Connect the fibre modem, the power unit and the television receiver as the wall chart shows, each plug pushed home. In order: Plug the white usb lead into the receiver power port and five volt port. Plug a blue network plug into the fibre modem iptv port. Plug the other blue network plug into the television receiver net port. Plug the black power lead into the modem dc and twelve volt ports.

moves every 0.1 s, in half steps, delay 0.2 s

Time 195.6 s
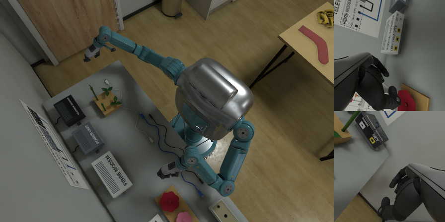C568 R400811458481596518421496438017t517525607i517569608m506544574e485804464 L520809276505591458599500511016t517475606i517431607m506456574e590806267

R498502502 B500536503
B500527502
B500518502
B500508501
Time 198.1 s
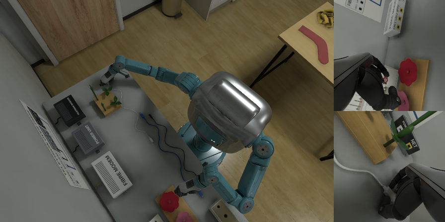C568 R416847438481597518421496439011t517529606i518565608m506544574e511817439 L539809258505591458599500513016t517475606i517431607m506456574e610806250

Rt500503500i500495500
Rt501500500i500499500
Rt501507497i501492496m500500498
Rt502516491i503485490m500500497
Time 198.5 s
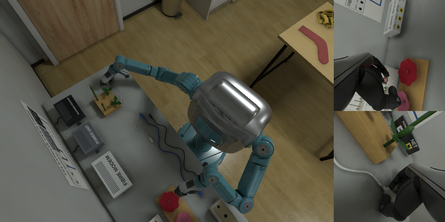C568 R416847438481597518421496439006t517531607i518560608m506544574e511817439 L539809258506591458599500513016t517475606i517431607m506456574e610806250

R502504500t503523487i505480486m500500497
Rm500500497e497508488
Rt502523486i504477485m500500497e492516475
Rm500500497e489516471
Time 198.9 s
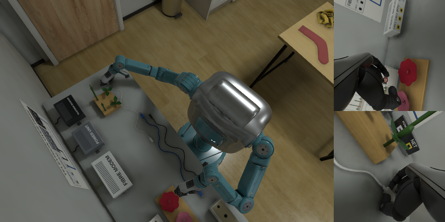C568 R416847438481596518421496439005t518532606i519560608m506544571e511817439 L539809258505591458599500513016t517475606i517431607m506456574e610806250

R504488502i505477484m500500497
R510470505500498498500
R519446508500494500500m500500497
R529436511500490500500t502519489i504481487m500500497
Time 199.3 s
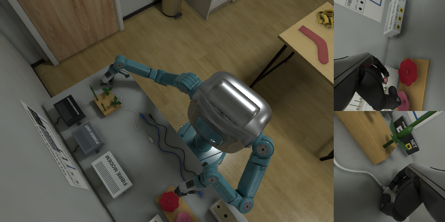C568 R417846438482597518421496439005t518532607i518560609m506544567e509820435 L539809258506591458599500513016t517475606i517431607m506456574e610806250

R536430505500486500500t501515491i503484490m500500497
R540428498500482498500t501514492m500500497
R544426480500476498500t502517490i504483489m500501498
R547424464500470500500t502519488i505481487
